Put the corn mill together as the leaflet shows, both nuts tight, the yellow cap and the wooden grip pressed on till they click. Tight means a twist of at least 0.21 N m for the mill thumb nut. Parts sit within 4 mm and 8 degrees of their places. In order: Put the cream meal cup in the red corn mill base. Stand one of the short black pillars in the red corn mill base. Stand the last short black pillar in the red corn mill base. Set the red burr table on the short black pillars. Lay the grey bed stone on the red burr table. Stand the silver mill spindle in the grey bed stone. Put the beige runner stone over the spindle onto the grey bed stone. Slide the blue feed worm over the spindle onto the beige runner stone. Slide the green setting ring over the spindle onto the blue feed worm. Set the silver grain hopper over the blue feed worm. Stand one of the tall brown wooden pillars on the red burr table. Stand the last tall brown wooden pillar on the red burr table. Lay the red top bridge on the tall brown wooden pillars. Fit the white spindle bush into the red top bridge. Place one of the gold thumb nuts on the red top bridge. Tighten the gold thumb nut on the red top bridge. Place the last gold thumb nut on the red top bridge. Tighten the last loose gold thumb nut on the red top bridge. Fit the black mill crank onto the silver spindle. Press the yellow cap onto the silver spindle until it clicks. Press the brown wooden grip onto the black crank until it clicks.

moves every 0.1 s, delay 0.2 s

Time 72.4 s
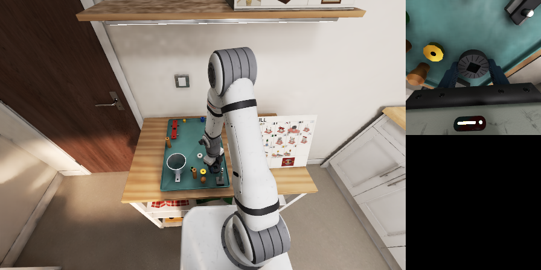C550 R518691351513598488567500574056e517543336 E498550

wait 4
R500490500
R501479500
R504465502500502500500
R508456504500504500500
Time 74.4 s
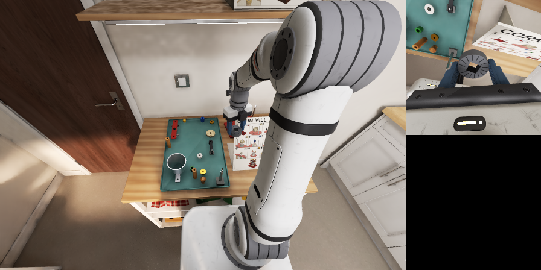C550 R539628367506599484593500537056e536518299 E498550

R522487530500519499500
R521495531501519500500
R519499532501519500500
R518500534500519500500
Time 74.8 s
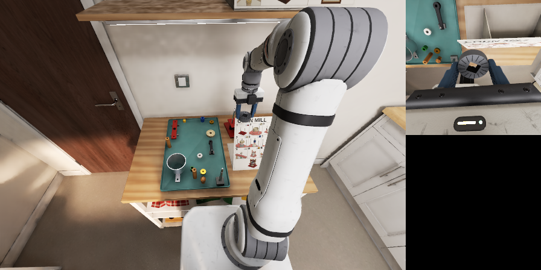C550 R549619380502598482600500509056e540521305 E498550

R516502534500519500500
R515504534500520500500
R514510535501520500500
R512518536501519500500
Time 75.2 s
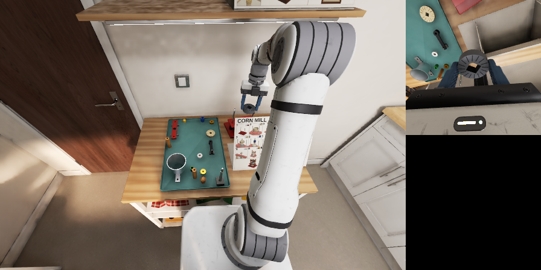C550 R556619394496598482598500481056e544527317 E498550

R511527538500519500500
R509533539500519500500
R507537539501519499500
R505539537501518499500
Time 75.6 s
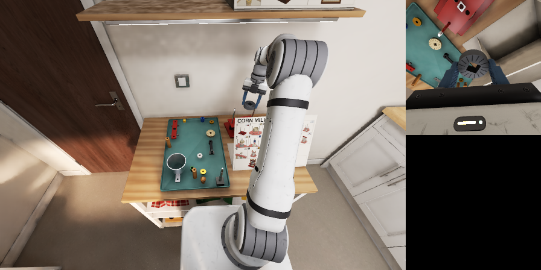C550 R561628410492598484589500454056e549537331 E498550

R504544531501515500500
R503549525501511500500
R502550518501508500500
R500547512501506500500
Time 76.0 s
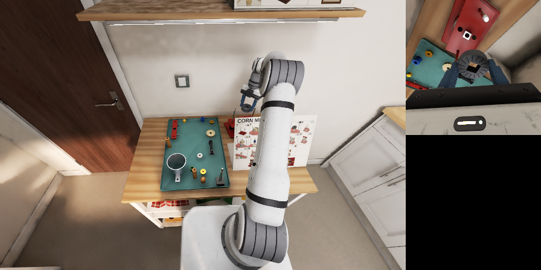C550 R564646424489598486575499434056e553553346 E498550

R500537506
R500525502
R500512500500500500500
hold
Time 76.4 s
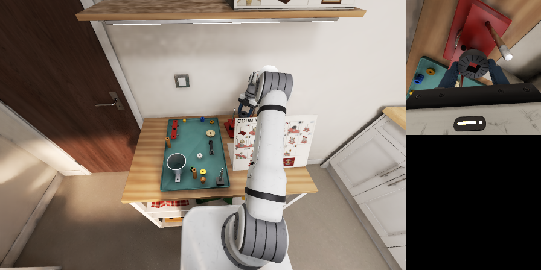C550 R564663429488598488570500429056e554565353 E498550

hold
hold
hold
R500503500
R500506501
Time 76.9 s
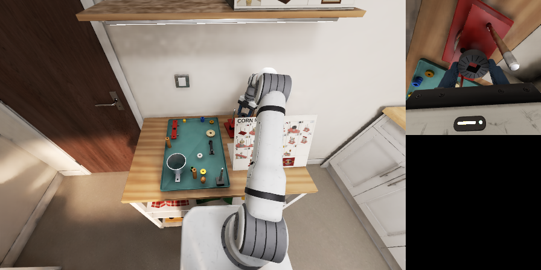C550 R564665429488598487570500429056e554567354 E498550

R500508501
R500507500
R500507499
R500506499
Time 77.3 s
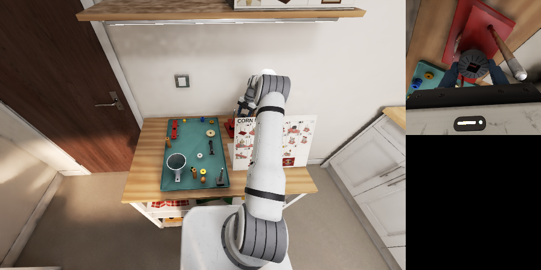C550 R564668429488598487570500429056e555569355 E498550

R500504500
hold
hold
R500503500
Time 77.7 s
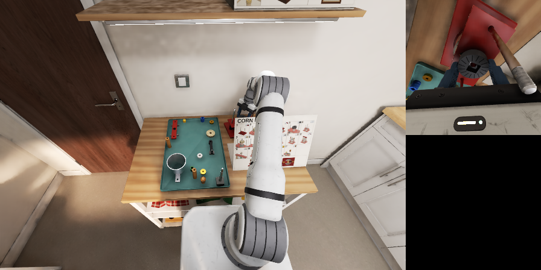C550 R564670429488598487570499429056e555570356 E498550

R500507500
R500507500
R500504500500500500514
R500502500
hold
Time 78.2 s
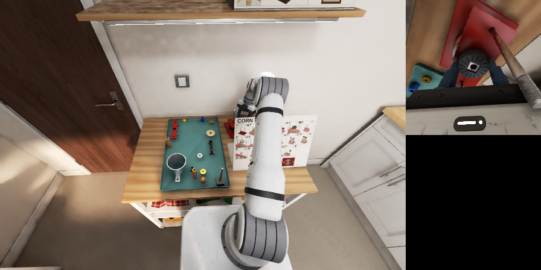C550 R564673429488598487570499429056e555571356 E498550

hold
hold
hold
hold
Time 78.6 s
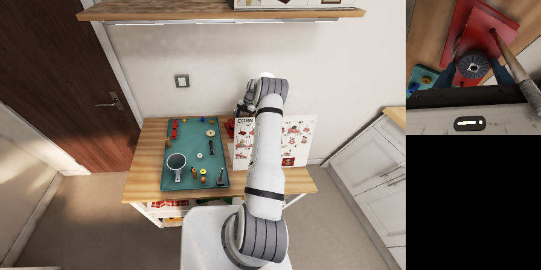C550 R564673429488598487570499429070e555572356 E498550

R500490500
R500479499
R499467498
R498459496500499500460
R496452492500498500460
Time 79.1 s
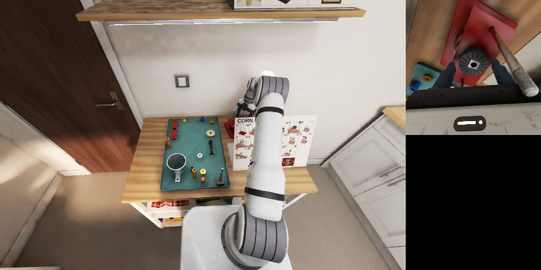C550 R564669429488598487570500429070e555569355 E498550

R494450486499496501460
R491451478499494501460
R488455472499493501467
R484460465498491501500
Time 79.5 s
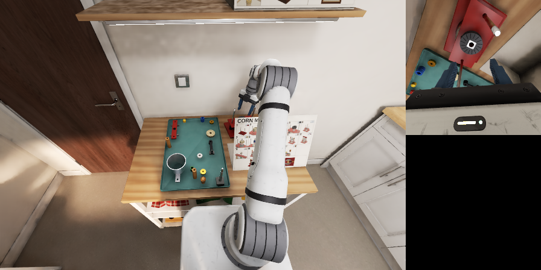C550 R562650426488598487572500431059e553558349 E498550

R482465461498489501500
R481468458498489502500
R481470457497489502500
R481475455497488501500
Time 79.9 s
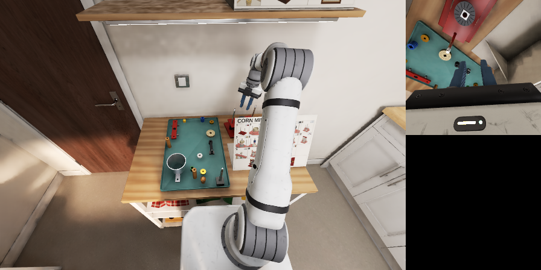C550 R556633412488598484580500441026e548542336 E498550

R480481453497487501500
R479489451497487501500
R478497450497486501500
R478508451497486501500
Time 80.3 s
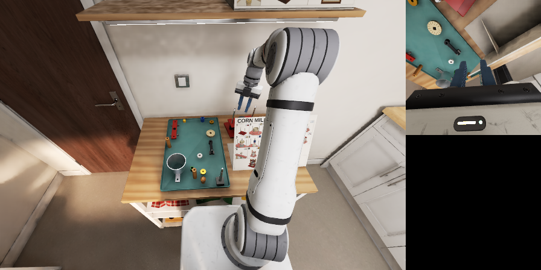C550 R548623393490597479589500455026e543529321 E498550

R479517453497487501500
R481523454497488501500
R481525455497488501500
R481526455497488501500
